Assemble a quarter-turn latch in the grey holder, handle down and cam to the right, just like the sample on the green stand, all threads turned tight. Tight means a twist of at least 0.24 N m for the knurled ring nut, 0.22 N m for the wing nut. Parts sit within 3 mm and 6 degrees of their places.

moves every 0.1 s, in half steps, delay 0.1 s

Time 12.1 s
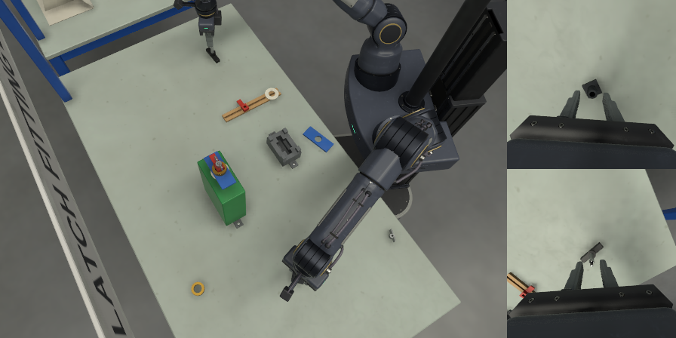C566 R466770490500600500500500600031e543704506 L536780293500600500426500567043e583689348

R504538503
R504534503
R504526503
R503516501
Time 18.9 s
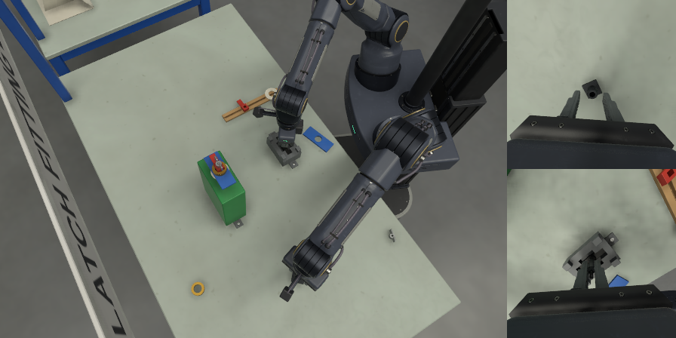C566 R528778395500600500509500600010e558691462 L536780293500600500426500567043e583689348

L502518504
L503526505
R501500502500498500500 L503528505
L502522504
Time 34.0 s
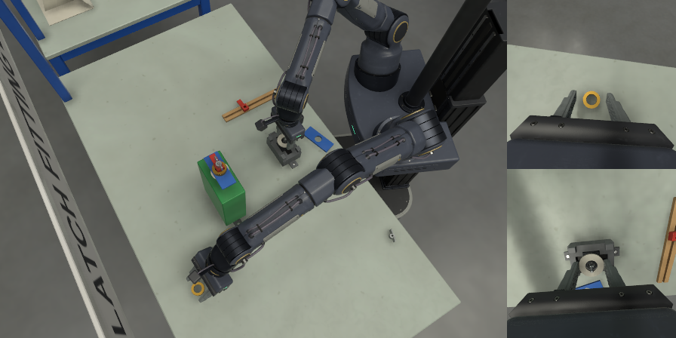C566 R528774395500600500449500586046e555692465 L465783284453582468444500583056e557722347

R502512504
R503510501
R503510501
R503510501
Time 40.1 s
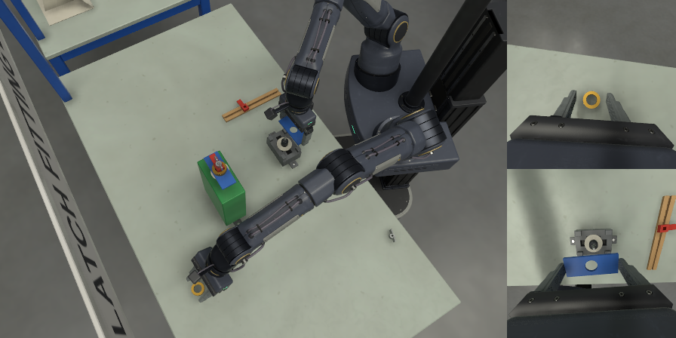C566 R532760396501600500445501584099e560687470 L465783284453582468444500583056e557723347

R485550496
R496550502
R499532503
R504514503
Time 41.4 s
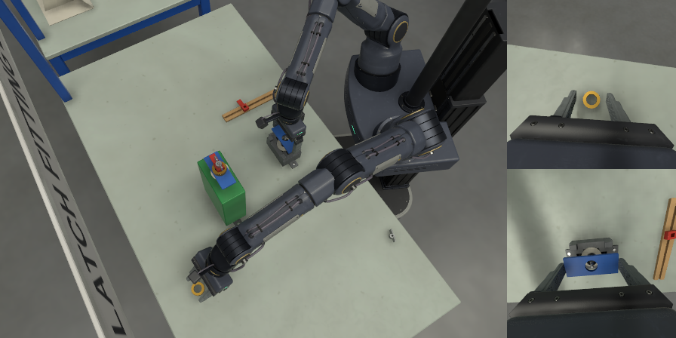C566 R529770395501600500448500586099e556691466 L465783284453582468444500583056e557722347

R502506504
R502508504
R501510502
R501510502
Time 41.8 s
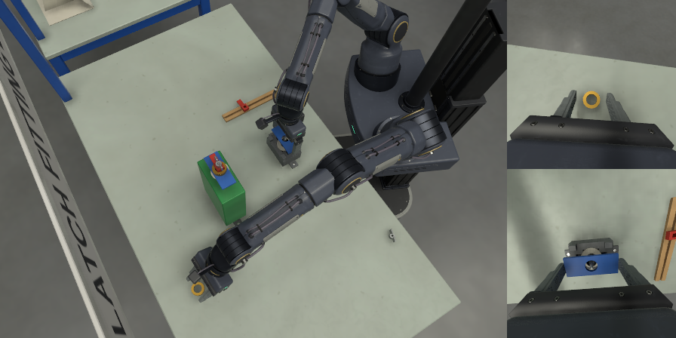C566 R529771395501600500448500586099e556692466 L465783284453582468444500583056e557722347

R501510502
R502510504
R502510504
R504510503
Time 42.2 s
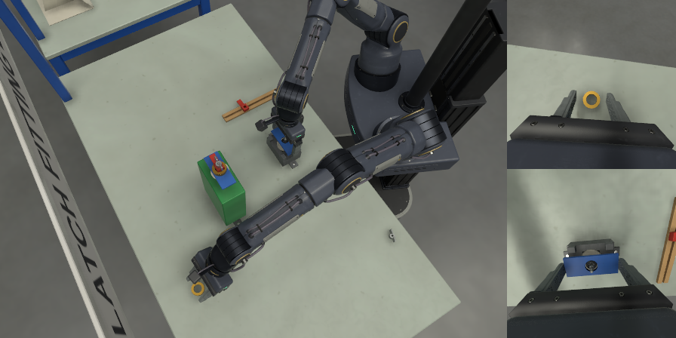C566 R528774395501600500448500586099e555692465 L465783284453582468444500583056e557722347

R503510501
R501510502
R501510502
R502510504
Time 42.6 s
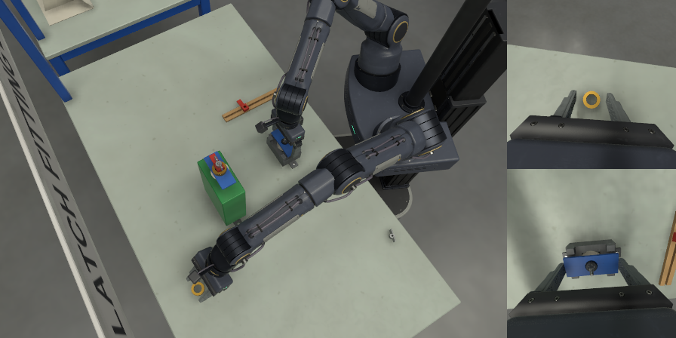C566 R528776395501600500448500586099e555693465 L465783284453582468444500583056e557722347

R504510503
R501510502
hold
hold
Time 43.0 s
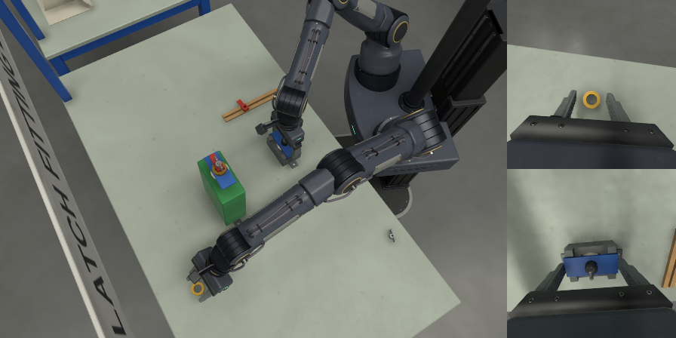C566 R528779395501600500448500586099e554694465 L465783284453582468444500583056e557722347

hold
R503500501500500500510 L503510505
R503500501500500500508 L504522507
L505524506
L505516506
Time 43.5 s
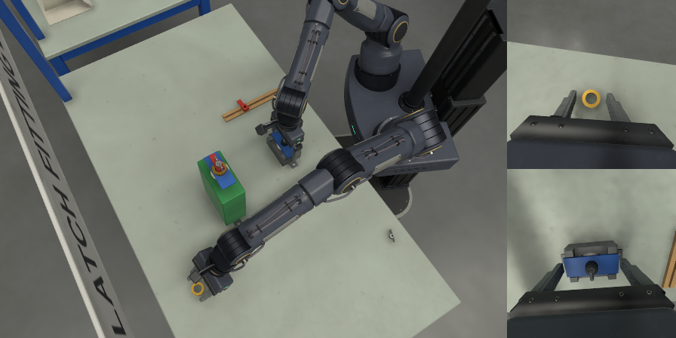C566 R528779395501600501448500586109e554694464 L465787285453582468444500583056e557723347

R502498504 L504508504
hold
hold
L502496504500500500469
hold
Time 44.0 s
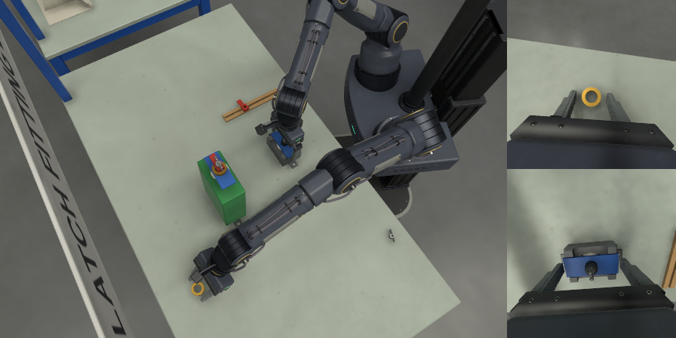C566 R528779395501600501448500586107e554694464 L465788285453582468444500583056e557723347

hold
hold
hold
hold
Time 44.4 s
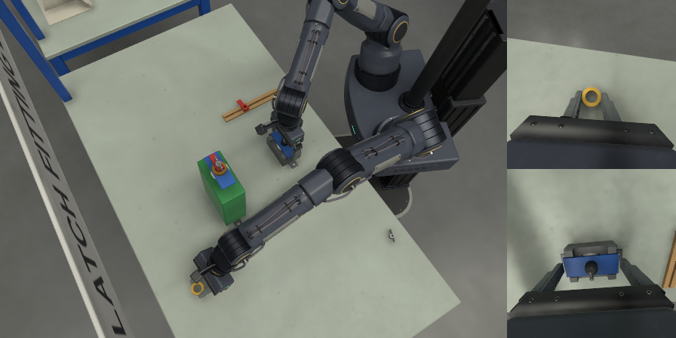C566 R528779395501600501448500586107e554694464 L465788285453582468444500583035e557722347

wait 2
R501484502 L503482501
R501466502 L506464504
R502444504500498500500 L527444518500498500500
R498434510500492500460 L555436533500494500500e531398536
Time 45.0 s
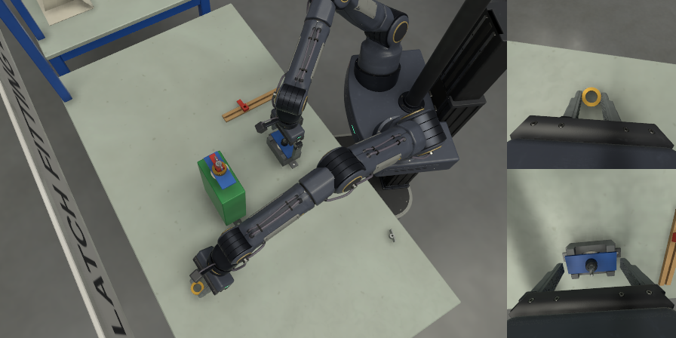C566 R528775395501600501448500586107e555693465 L466784285453582468444500583035e557721347

R482444527500472500460 L582442548500492500500
R464466545498448501460 L599462558500492500500
R448494565500422500500 L606476568499490498500
R434514578501404502460e460524563 L609480575499488498500
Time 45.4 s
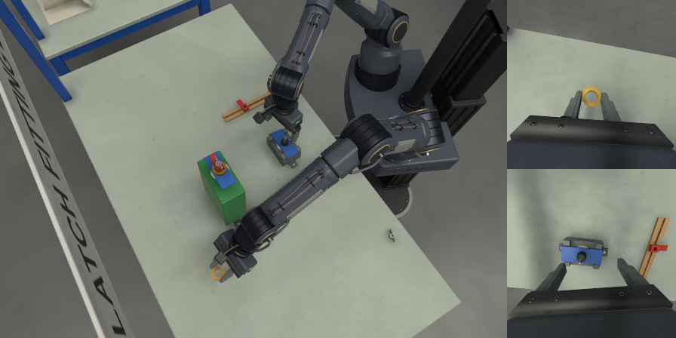C566 R523765401500600500428500569090e555691470 L483774295454582465440500580035e567697356

R428528588500394500460 L607480583499488498500
R426534589498390501472 L602482587502488499500
R429536585498392501500 L593482594502488499500
R431538584501394502500 L585480602501488497500
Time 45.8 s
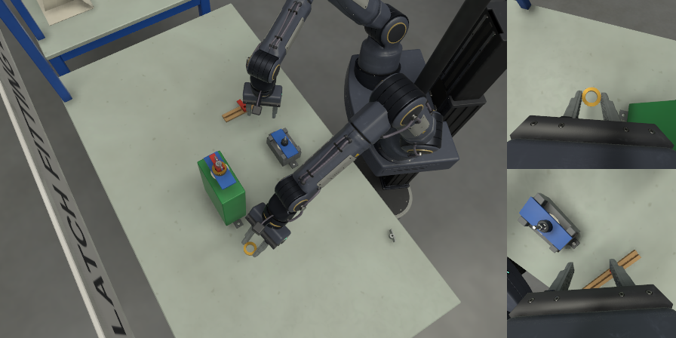C566 R508771419500600500400500501065e547696484 L504770311457582462433500574035e581679369

R442540572501410502500 L575480612499488498500
R456542556500432500500 L564480618499486498500
R476536532498458501500 L550480621499486498500
R486528516498478501500 L540478628499488498500
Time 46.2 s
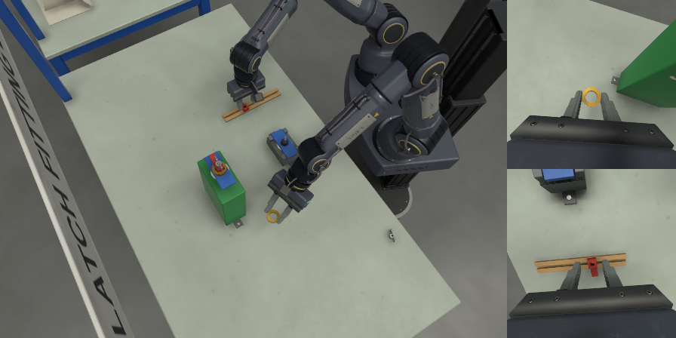C566 R497780432501600500416501446040e542703494 L519767334461582458427500568035e593671389

R498514505 L530478630497488499500
R501504502 L522480632498488501500
R503498501501500502500 L516480633500488500500e544524614
R502498499 L512480631500490500500e546530600
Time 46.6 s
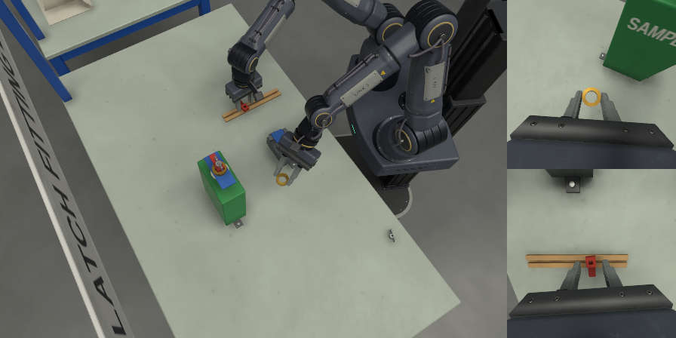C566 R496783433500600499419500441040e541705495 L525763361464582455421500562035e603671414

L509484630500490500500
L510490627500490500500
L508508606499492498500
L507528580500494500500
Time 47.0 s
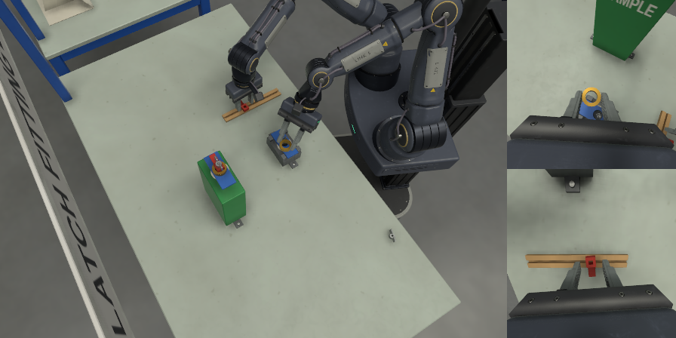C566 R496783433500600500419500441040e541705495 L528761387468582452417500556035e613677432

L504536543500496500500
L502530517
L502516504
L502506499
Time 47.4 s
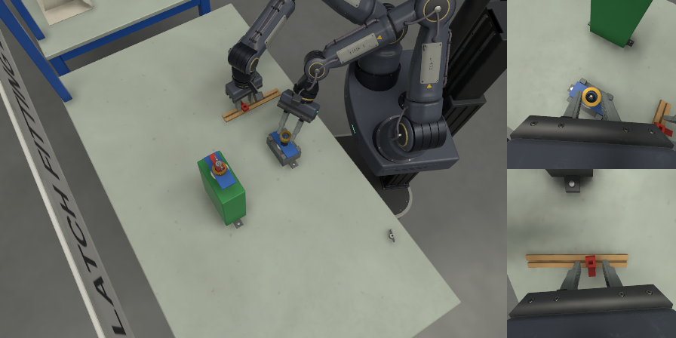C566 R496783433500600500419500441040e541705495 L528767395469582451416501554035e613682440

hold
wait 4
R501500497 L501500497
hold
hold
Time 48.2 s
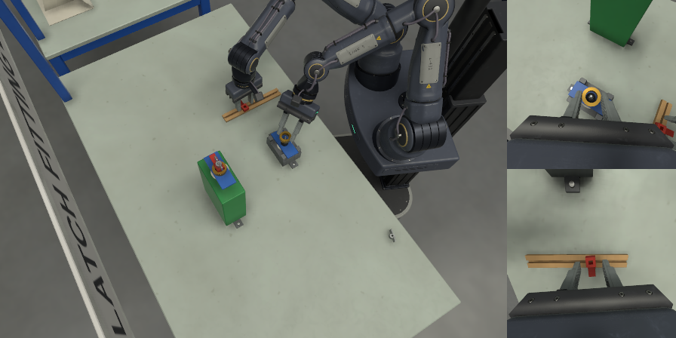C566 R496783433500600500419500441040e541705495 L528768395469582451416501554035e613682441

L502498499
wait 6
L504502498
L503504496
L501508497
L502510499
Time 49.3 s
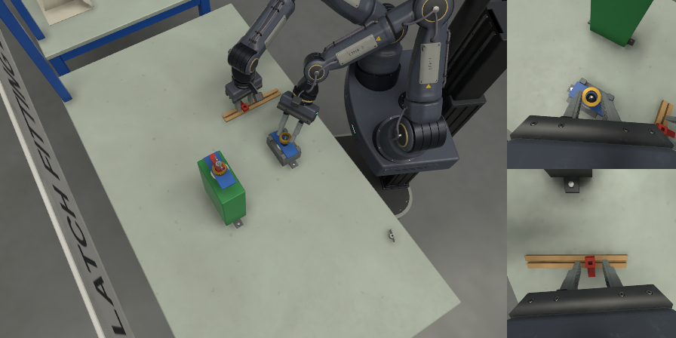C566 R496783433500600500419500441040e541705495 L528769394469582451416501554035e612683441

L504512500
L504510500
L502510499
L502510499
